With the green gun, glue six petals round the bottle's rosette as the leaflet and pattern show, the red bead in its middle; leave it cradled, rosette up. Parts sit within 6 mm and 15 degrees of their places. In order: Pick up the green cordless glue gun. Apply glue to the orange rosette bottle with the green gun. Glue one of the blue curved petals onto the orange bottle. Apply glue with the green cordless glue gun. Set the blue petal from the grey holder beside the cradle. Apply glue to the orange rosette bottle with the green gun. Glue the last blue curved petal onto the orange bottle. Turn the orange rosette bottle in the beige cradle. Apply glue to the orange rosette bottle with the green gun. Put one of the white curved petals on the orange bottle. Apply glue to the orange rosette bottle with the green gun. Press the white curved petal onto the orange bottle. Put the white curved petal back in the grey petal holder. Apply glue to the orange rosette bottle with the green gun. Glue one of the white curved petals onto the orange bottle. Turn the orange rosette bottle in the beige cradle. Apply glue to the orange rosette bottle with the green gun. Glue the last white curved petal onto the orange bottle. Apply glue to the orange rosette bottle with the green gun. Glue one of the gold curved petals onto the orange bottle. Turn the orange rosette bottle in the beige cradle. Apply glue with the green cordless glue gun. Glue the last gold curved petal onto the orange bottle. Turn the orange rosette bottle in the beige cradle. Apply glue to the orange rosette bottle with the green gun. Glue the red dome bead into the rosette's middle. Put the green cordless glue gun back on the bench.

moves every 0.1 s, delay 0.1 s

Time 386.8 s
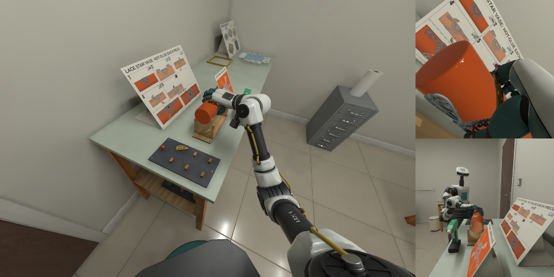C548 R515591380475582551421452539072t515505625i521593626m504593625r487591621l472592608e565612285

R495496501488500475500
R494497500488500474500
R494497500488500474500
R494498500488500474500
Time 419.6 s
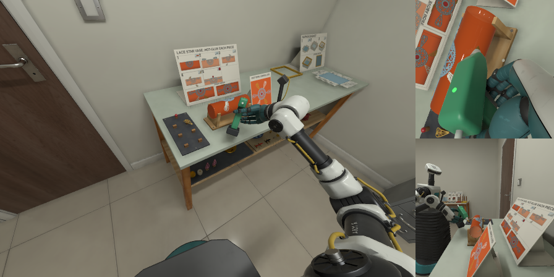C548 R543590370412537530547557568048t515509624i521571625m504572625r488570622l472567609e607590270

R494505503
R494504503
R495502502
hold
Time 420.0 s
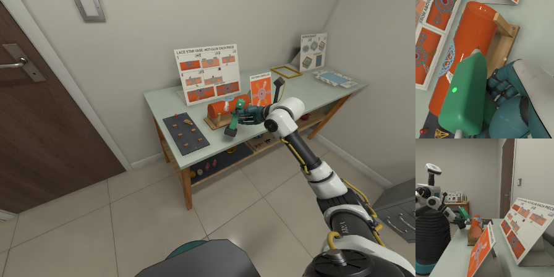C548 R541593372412537530547557568048t515509624i521571625m504572625r488570622l472567609e601597272

hold
hold
Rt502509500i500495499m500496499r500498499
R499498498500499500500t502514500i500492499m500495499r500497499
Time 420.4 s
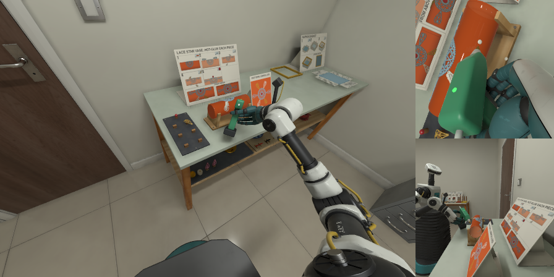C548 R541593372412537530547557568047t515509624i521571625m504572625r488570622l472567609e601598272

R499497499t502515500
R499496499t502515499i500491499m500493499l500497500
R498494499t502514498i500490498m500491498r500497499l500496500
R496494499
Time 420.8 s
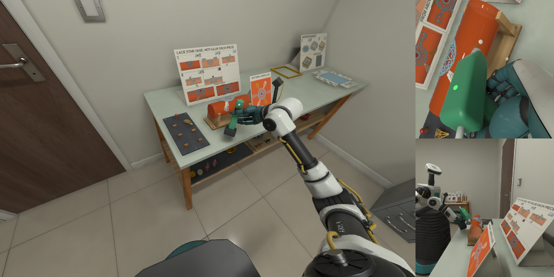C548 R541593372412537529546557568041t515513625i521569626m504570625r487569621l472566609e601598272

R496494499
R496495500
R496494500
R496494500
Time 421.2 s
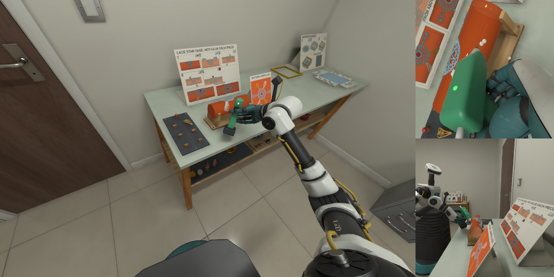C548 R540591372412537529546556569041t515512624i521568625m504569625r487569621l472564609e599599274

R496495500
R496495500
R496495500
R496495500
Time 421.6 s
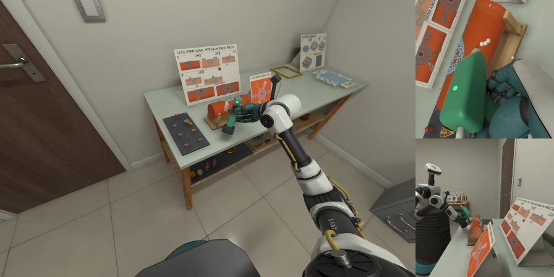C548 R538590373412537529546557568041t515512624i521568625m504569625r487569621l472564609e596600275

R496495501
R496495501
R495495501
R495496500
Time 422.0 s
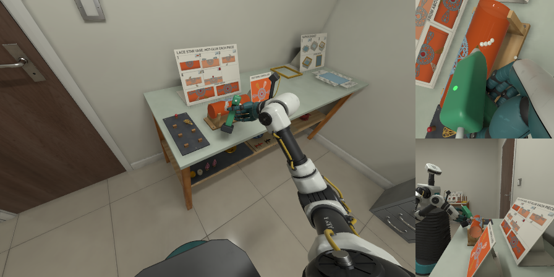C548 R537589374412537529546557568041t515512624i521568625m504569625r487569621l472564609e592602277

R496496500
R497496500
R498496500
hold
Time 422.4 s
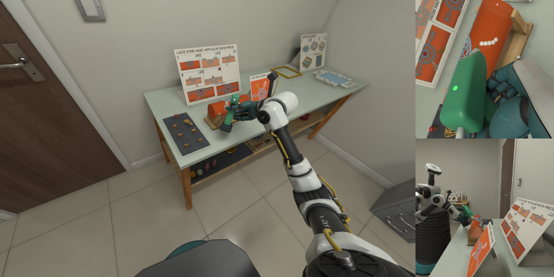C548 R536589374412537529546556569041t515512624i521568625m504569625r487569621l472564609e590603278

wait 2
Rt501508499i500496499m500496499r500499500
R500496497501500500500t501500500i500499500m500499500r500499500
R501493495t500498500i500502500m500502500r500502500l500502500
R503490493t500496500i500504500m500504500r500504500l500505500
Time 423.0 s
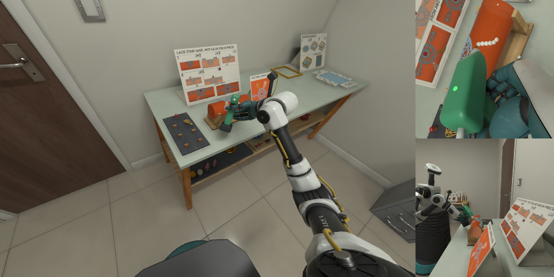C548 R536589374412537529546556569043t515511624i521569626m504570626r487569621l472564609e590603278

R510489497501503499500i500503500r500504500
R519490503502506497500
R531495513504509494500t501500500m500500499
R542500522506512492500t502501500i500499499
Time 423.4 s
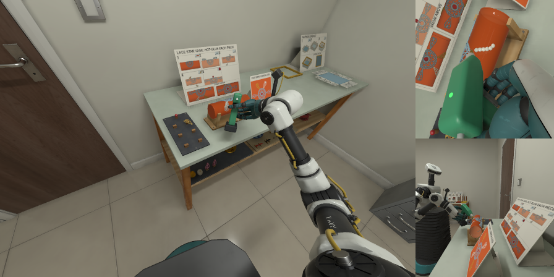C548 R540586374413537533550554568052t514507624i522574626m504575626r487574621l472568609e595599277

R548504527507514492500t502501500m500499499
R551504528508514492500r501499499
R551504527508514492500t502501500m500498500
R552504526508514491500t501505500i499500500m500499500r501500500l500508500
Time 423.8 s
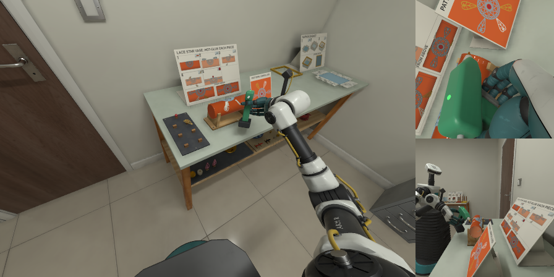C548 R558587384425542551566542562052t514507624i522574625m504575625r487574621l472568609e599597275

R553504526508515492500t501507500i499499500r500501501l500503500
R553504525508514492500t500507500
R553505525509514492500i500498500
R553505525509514492500t500503500
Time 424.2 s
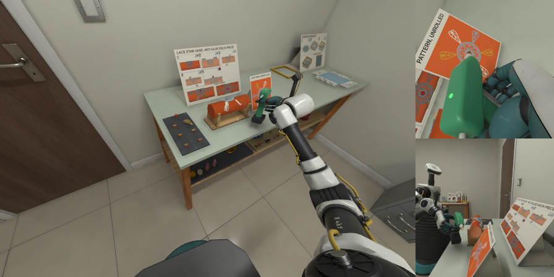C548 R580590396441544568581528552050t515510624i521575625m504576626r487576622l472572609e599596276

R553504524509515492500i500498500
R552504523508514492500i500499500
R548506520507513492500t501502501m500499500
R540509516506511494500
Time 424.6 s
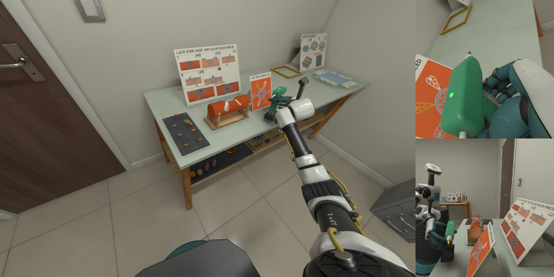C548 R603593406460541582591513539050t514511624i521575626m504576626r487576622l472572609e594598280

R526512510504507496500t501502500
R513513504503504497500
R505509501t501503500i500498500m500498499
R501507499t500503500
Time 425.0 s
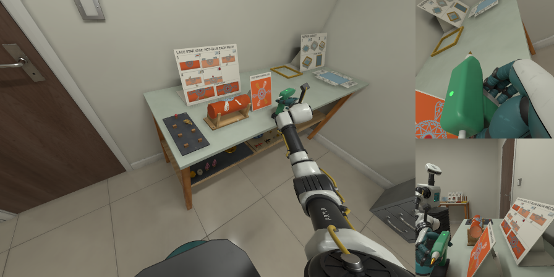C548 R615598411471538588595505530051t515510624i521575626m504576626r487576622l472572609e589598284

R499503499t499500500i500499500m500501500
Rt499497500i500502500m500502501r500502500l500501500
Rt500495500i500505500m500505501r500504500l500504500
Rt500493500i500507500m500506500r500506500l500506500
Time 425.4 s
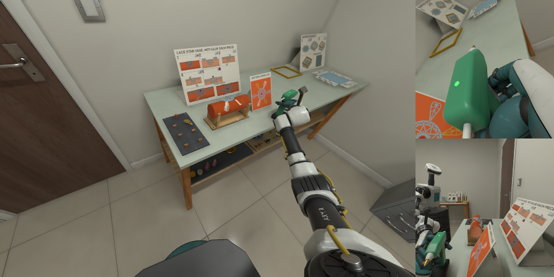C548 R616600412472538588596504529049t515511624i521574626m504576626r487576622l472572609e588599284

Rt501486500i500516500m500515500r500515500l500518499
R500497498t501487499m500512499l501516499
Rt501490499
Rt501495499l501502500
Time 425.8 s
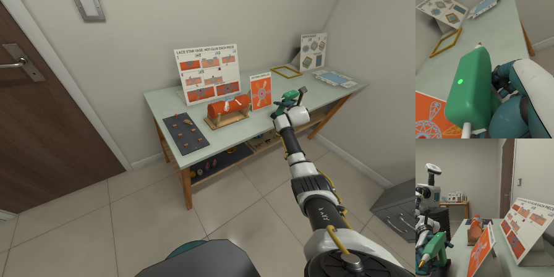C548 R616600412472538588596504529076t515498624i521589626m504590626r487590622l472588609e588599284

Rt501498500l500501500
Rt501500500l500502499
Rt501502501
R500497497t501503501
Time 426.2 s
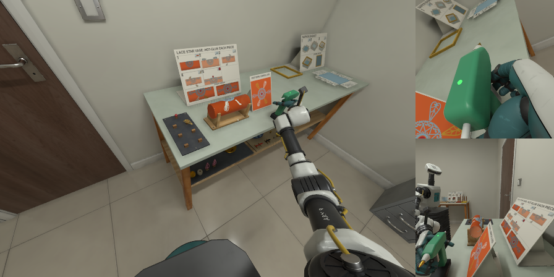C548 R616600411472537588596504529083t515493624i521592626m504592625r487592622l473592608e588599284

R501496493t501504501l499503499
R503495488t500504500
R506492481
R507488476t500502500
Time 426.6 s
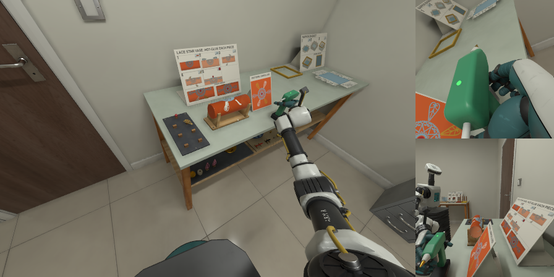C548 R617600409472538588596504529079t516498625i521592626m504592625r487592622l473592608e591599282

R506486477t499504500
R504487483
R502491491
R500495496
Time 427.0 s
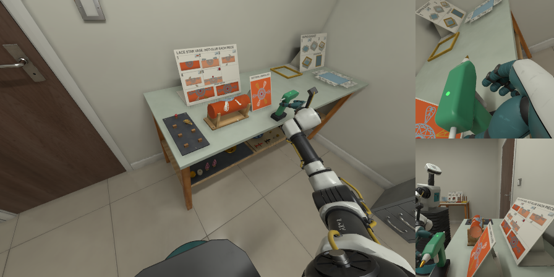C548 R619596402472538588596504529075t515502624i521592626m504592625r487592622l473592608e601596274

hold
hold
hold
Rt500499500m500499500
Rt500496500i498504500m500488499r500493499l500499500
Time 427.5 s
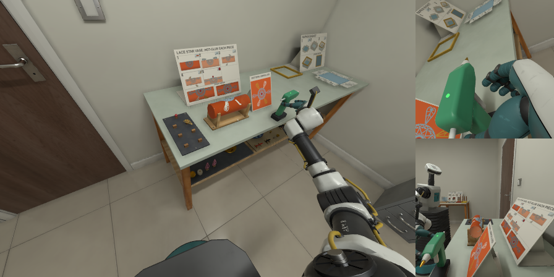C548 R619595401472538588596504529074t515502624i521592626m504592625r487592622l473592608e603595273

Rt500491500i496509500m501468484r501468490l502481503
Rt500488499i495512498m502456461r502451467l506456491
Rt500490499i496509498m502467455r503459450l506450464
Rm502485468r501482459l503470449
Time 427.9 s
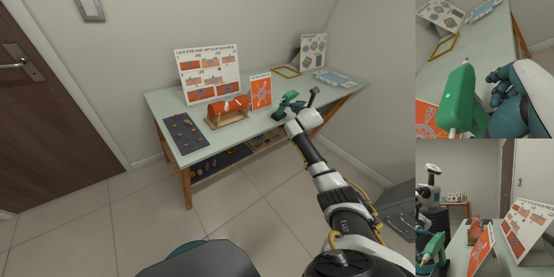C548 R619595401472538588596504529070t515492624i516602625m505551598r489549600l478556608e603595273

Rr501497478
Rm500499495l500502486
Rm500500498
R498495498t500512501i500492501r500500498l500500498
